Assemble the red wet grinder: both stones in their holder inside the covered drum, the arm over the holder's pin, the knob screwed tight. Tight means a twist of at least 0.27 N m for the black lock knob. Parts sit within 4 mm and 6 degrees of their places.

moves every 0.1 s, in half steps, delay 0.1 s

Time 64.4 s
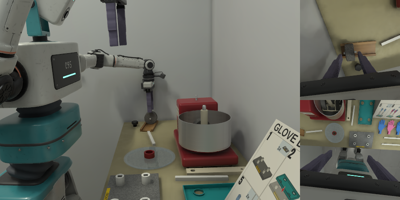C512 R476501463500600500489500401128e443448398 L500599623500600500484500401056e432518593

L500522500
L500516500
L500510500500500500460
L500504500500500500460
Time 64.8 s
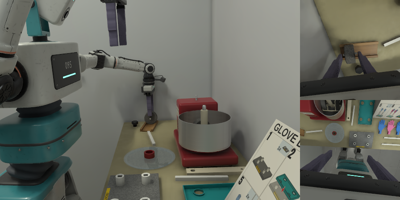C512 R476500463500600500489500401128e443448398 L500603623500600500483500401056e434518593

L500500500500500500460
hold
L500500500500500500460
L500500500500500500490
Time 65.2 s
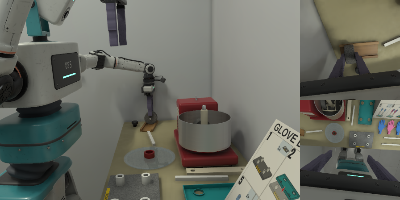C512 R476500463500600500489500401128e443448398 L500603623500600500483500401035e434518593

L500500500500500500490
L500500500500500500490
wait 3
L500492500
L500482500
L502458500
L502432498
L500400498
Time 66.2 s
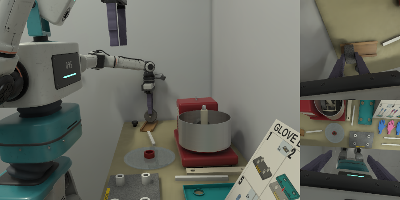C512 R476501464500600500489500401128e443449398 L500596624500600500483500401035e432518593

L500386498500498500500
L503390494
L505402486500498498500
L508414477500498498500
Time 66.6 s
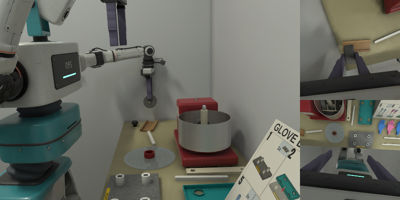C512 R476501464500600500489500401128e443448398 L501576623500600500484500401035e432516593

L511426469
L516436459500498500500
L520444450
L526452436500498500500
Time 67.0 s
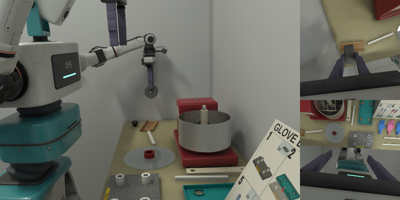C512 R476501464500600500489500401128e443448398 L503562616500600500486500401035e434515593

L531460424
Re500500500 L536466411498498498500e523486494
L539470401
L541468391500498500500
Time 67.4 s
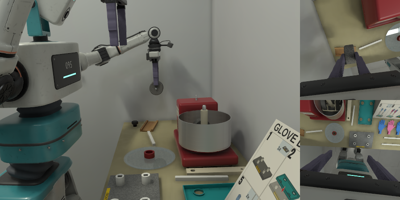C512 R476501464500600500489500401128e443448398 L511555598500600500488500401035e439513591

L544470383500496502500
L546470381
L546470383500498498500
L546468383500498498500
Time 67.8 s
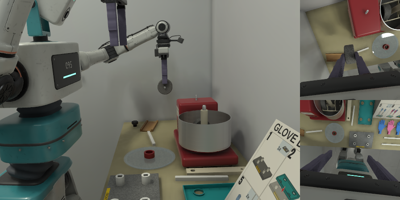C512 R476501463500600500489500401128e443448398 L521549572500600500490500401035e451510587

L546468383498496500500e568474456
L546468381498496500500e569470448
L546468383e561460443
L544470383500498498500e562460435
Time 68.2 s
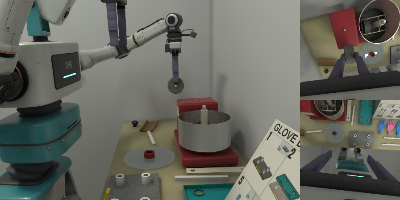C512 R476501463500600500489500401128e443449398 L533543543500600500492500400035e470503574

L544468383e558458427
L546468383500498500500e555456414
L546468387500496498500e550462410
L541476397e543476413
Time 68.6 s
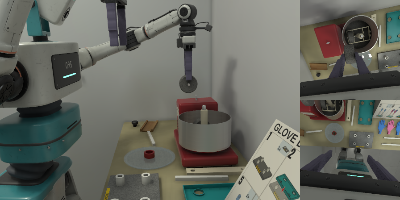C512 R476501463500600500489500401128e443448398 L542539520499600500494500400035e480496560

L534482411500498498500e537486417
L528494426e526494430
L523508438e519498443
L518524451500498500500
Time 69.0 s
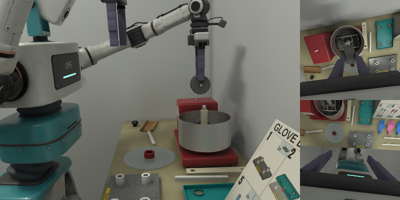C512 R476501463500600500489500401128e443448398 L550538500500600500496500400035e490492539

L516536459
L513548471
L508560481500498498500
L501574490
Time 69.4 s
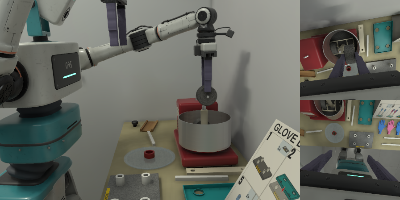C512 R476501463500600500489500401128e443448398 L553551492500600500497500400035e493498535

L498584498500498500500e505540516
L498576500e503534512
L500558500e501524506
L498534498e502514502
